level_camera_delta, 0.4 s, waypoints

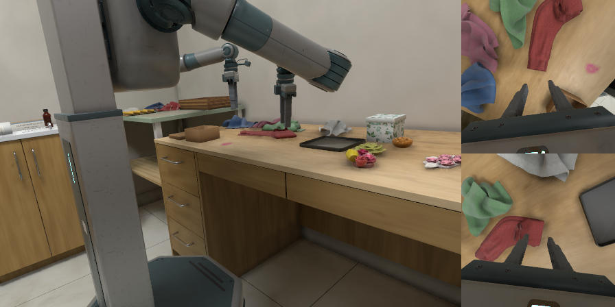R 219 162 1164, -2 99 16, 10 16 -98, 50. L 11 90 1381, 0 100 0, -19 0 -98, 54. Base. Camera 962, -2 23 97, 100 9 0

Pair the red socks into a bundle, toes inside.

R501548505502501500500 L500500500500500500500 B500500500
